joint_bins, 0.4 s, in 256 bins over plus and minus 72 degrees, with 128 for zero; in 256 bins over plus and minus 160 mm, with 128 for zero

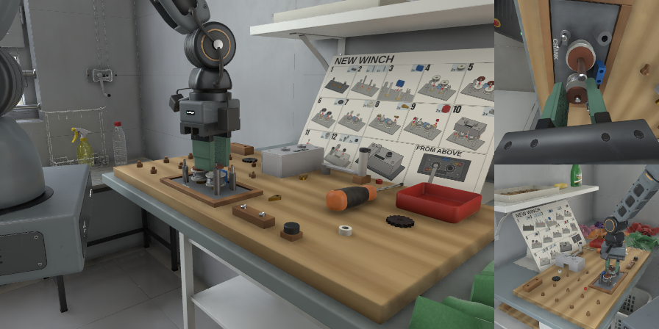R joints -3 12 132 0 37 58, 386 18 75, 0 0 -100, 82 57 0, 28. Torso joints 449. Camera 234 -589 219, 33 92 -24, 94 -34 0

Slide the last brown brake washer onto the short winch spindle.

128 130 128 128 126 128 116 128
